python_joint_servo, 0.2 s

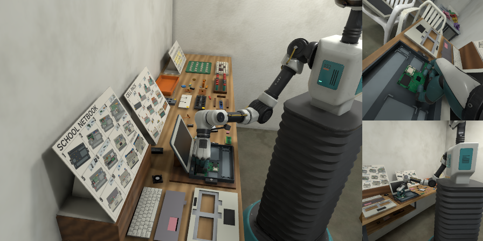R joints 25 8 81 35 -81 -44, 541 -206 15, -3 3 -100, 71 70 0, 17, tips 18 24 107, 18 67 108, 6 45 63, -10 43 56, -22 41 51. Torso joints 379. Base. Camera 1231 477 810, -54 -68 -50, -79 61 3
arm.servo_j([0.444, 0.140, 1.422, 0.608, -1.413, -0.760])
arm.gripper.move(0.017)
arm.move_thumb(0.018, 0.024, 0.107)
arm.move_index(0.018, 0.067, 0.108)
arm.move_middle(0.006, 0.045, 0.063)
arm.move_ring(-0.010, 0.043, 0.056)
arm.move_little(-0.022, 0.041, 0.051)
torso.move(0.379)
base.move(0.000, 0.000, 0.000)

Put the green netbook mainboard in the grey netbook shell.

arm.servo_j([0.434, 0.122, 1.401, 0.563, -1.381, -0.790])
arm.gripper.move(0.002)
arm.move_thumb(0.017, 0.029, 0.104)
arm.move_index(0.019, 0.061, 0.105)
